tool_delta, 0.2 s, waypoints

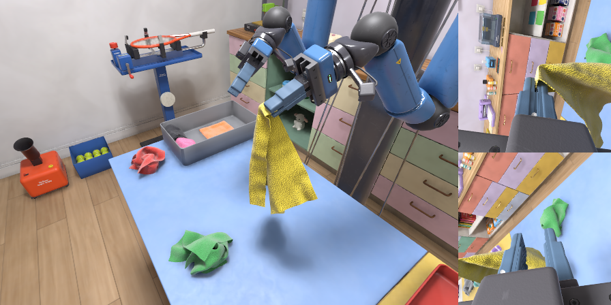R 10 263 601, -52 54 -66, -27 63 73, 24. L 77 226 426, -83 47 -31, 41 88 25, 2. Base. Camera 607, -2 62 79, 100 3 0

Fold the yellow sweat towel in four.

R494521496506497485506 L500499501500497499498 B500500500
